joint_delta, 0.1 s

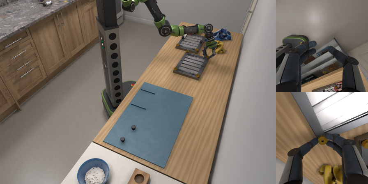R joints 19 24 69 -32 -70 -122, 602 -461 905, 0 2 -100, -31 95 1, 18, tips 0 -18 145, 12 16 146, -12 18 146. L joints 34 15 97 23 -79 146, 541 475 998, 0 -1 -100, 100 -4 0, 30, tips 0 24 145, 12 -23 146, -12 -23 147. Torso joints 737. Base. Camera -544 -1564 1904, 30 66 -69, 91 -41 0

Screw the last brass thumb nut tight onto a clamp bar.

R484579374426305841484t500508497i500494498m500494498 L500500500500500500501t500499500i500500500m500500500 B500500500
